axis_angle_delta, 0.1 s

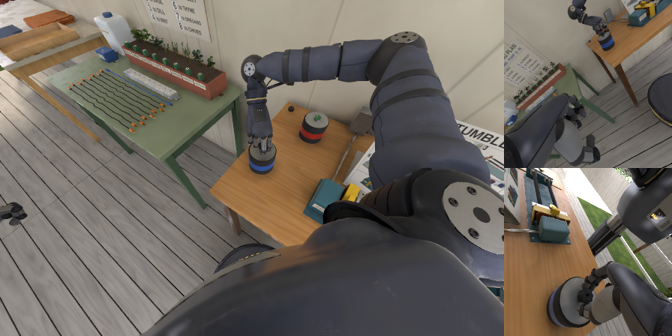R 428 -221 961, 0 0 -100, -96 27 0, 26, tips 15 25 124, 23 66 125, 6 67 125, -10 40 66, -21 39 59. L 389 402 1040, 0 0 -100, -50 86 0, 21, tips 17 -22 106, 17 -73 107, 6 -43 74, -10 -40 66, -22 -39 59. Base. Camera 112 -29 1408, 47 -22 -85, -43 -90 0

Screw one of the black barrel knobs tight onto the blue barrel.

right position: 0.1 0.1 -0.2; rotation: 0.00 0.00 -1.00 22.5; gripper: 0.8; thumb: 0.1 1.3 -0.3; index: 0.0 -0.4 -0.1; middle: 0.0 -0.8 -0.2; ring: 0.0 0.0 -0.3; little: 0.0 0.0 -0.3
left position: 0.0 0.0 0.0; gripper: 2.2; thumb: -0.1 0.1 0.0; index: 0.0 -0.1 0.0; middle: 0.0 0.0 0.0; ring: 0.0 0.0 0.0; little: 0.0 0.0 0.0
base: 0.0 0.0 0.0
